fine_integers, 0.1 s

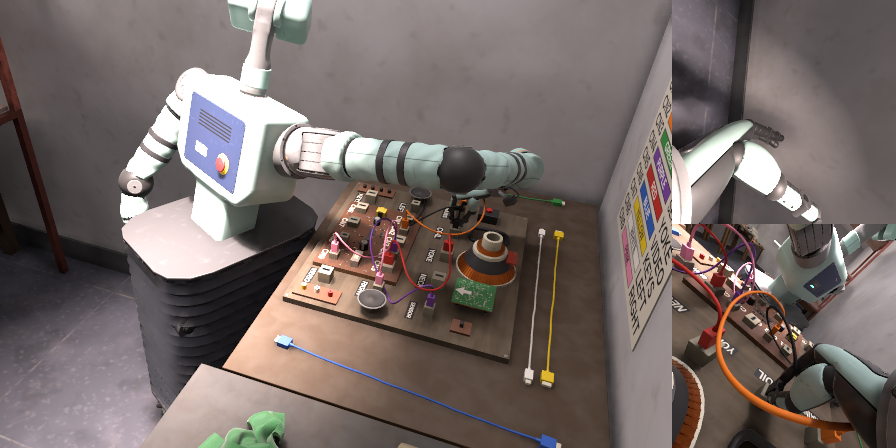R 394 -409 861, -13 6 -99, -44 89 11, 2, tips 13 29 105, 13 50 106, 6 38 53. L 53 303 536, 94 1 34, -27 -61 75, 81, tips 13 10 103, 18 -89 104, 3 -90 105. Base. Camera -593 -1050 1613, 56 61 -56, 76 -65 4
39420,-40885,86091,6949,-29450,-1353,235,1261,2866,10487,1337,4951,10612,560,3771,5317,5280,30328,53563,13215,6621,19008,8060,1270,1037,10330,1781,-8909,10424,344,-8960,10523,0,0,0

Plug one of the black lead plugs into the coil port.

39256,-40868,85411,7025,-29764,-1036,0,1661,5694,9207,1875,2085,9132,555,3767,5382,5277,30299,53610,13220,6614,19011,8060,1267,1025,10334,1784,-8896,10429,343,-8945,10527,2,4,2
